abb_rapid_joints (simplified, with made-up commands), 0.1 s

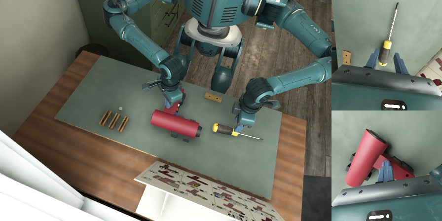R joints 91 19 -96 85 -89 84 107, 488 -47 81, 1 0 -100, -65 -76 -1, 0. L joints 91 48 -93 98 -90 87 -32, 479 229 90, 0 0 -100, 99 13 0, 42. Torso joints 346. Base. Camera 973 99 839, -51 -16 -85, -36 93 3
T_ROB_R: MoveAbsJ [91.2,19.3,-96.0,85.5,-88.6,84.3,106.7], v10, fine, tool0;
T_ROB_R: g_MoveTo 0.0;
T_ROB_L: MoveAbsJ [90.6,48.0,-93.3,97.9,-89.8,87.0,-32.3], v10, fine, tool0;
T_ROB_L: g_MoveTo 41.5;
Set_torso [345.9];
Set_base [0.0,0.0,0.0];

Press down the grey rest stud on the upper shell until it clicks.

T_ROB_R: MoveAbsJ [91.7,19.4,-95.7,85.7,-88.1,84.9,106.7], v30, fine, tool0;
T_ROB_R: g_MoveTo 0.4;
T_ROB_L: MoveAbsJ [90.8,48.0,-93.2,97.9,-89.7,87.2,-32.3], v20, fine, tool0;
Set_torso [344.9];
Set_base [0.0,-0.1,0.0];
